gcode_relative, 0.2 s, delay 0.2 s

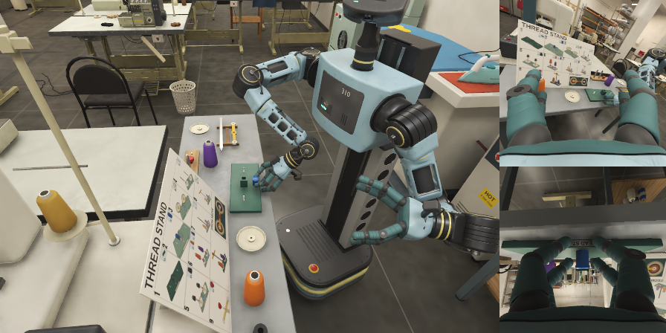R 369 -28 28, 65 -27 -71, 40 92 1, 28, tips 19 -23 131, 19 22 131, -19 23 131, -19 -23 131. L 331 367 278, 73 -68 -7, -62 -70 35, 112, tips 19 66 131, 19 -66 131, -19 -66 131, -19 66 131. Base. Camera 725 631 754, -32 -68 -66, -91 42 1

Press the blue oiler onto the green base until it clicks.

T1 G91 G1 X-4.2 Y1.3 Z10.6 A0.0 B0.0 C0.0 S34.3
T1 M100 (thumb) 0.0 -1.6 0.0
T1 M100 (index) 0.0 1.6 -0.1
T1 M100 (middle) 0.0 1.7 0.8
T1 M100 (ring) 0.0 -1.7 0.4
